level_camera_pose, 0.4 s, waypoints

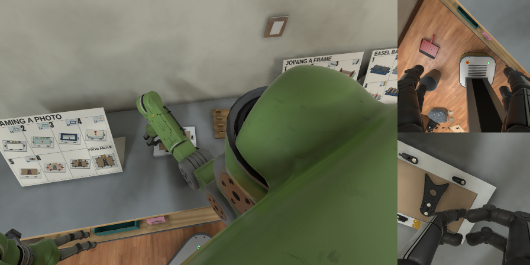R -177 762 487, 0 100 0, -86 0 -51, 0, tips 0 -1 147, 18 11 108, -18 11 108, -18 -11 108. L -351 599 4, 0 100 0, 67 0 75, 126, tips 18 74 147, 18 -74 147, -18 -74 147, -18 74 147. Base. Head -48 55. Camera 804, 0 82 57, 100 0 0
R456691372500600500414500449000t500500500i500500500m500500500r500500500 L412650251500600500567500575126t500500500i500500500m500500500r500500500 B500500500 E500500

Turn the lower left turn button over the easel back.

R462690363500600500400500508000t500501500i500501501r500499501 E501500
